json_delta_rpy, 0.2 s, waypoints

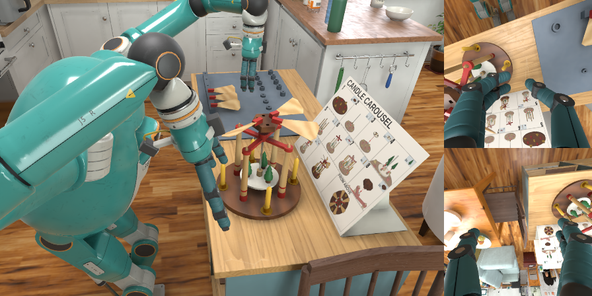R 334 -387 339, 34 0 -94, 0 100 0, 126, tips 0 -75 146, 12 74 147, -12 74 147. L 462 135 268, -2 -4 -100, 30 95 -4, 23, tips 0 21 146, 12 -20 147, -12 -20 147. Base. Camera 304 -802 728, 7 80 -60, 100 -8 1

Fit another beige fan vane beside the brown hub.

{"right": {"position": {"x": -0.8, "y": -0.4, "z": -0.4}, "rotation": {"roll": -0.1, "pitch": 0.2, "yaw": -0.6}, "index": {"index_x": 0.0, "index_y": -0.1, "index_z": 0.0}}, "left": {"position": {"x": -16.2, "y": 51.4, "z": -20.0}, "rotation": {"roll": 0.4, "pitch": 0.3, "yaw": 2.5}, "thumb": {"thumb_x": 0.0, "thumb_y": 0.1, "thumb_z": 0.0}, "index": {"index_x": 0.0, "index_y": -0.1, "index_z": -0.1}, "middle": {"middle_x": 0.0, "middle_y": -0.1, "middle_z": 0.0}}, "base": {"forward": 0.1, "left": -0.4, "turn_left": 0.1}}
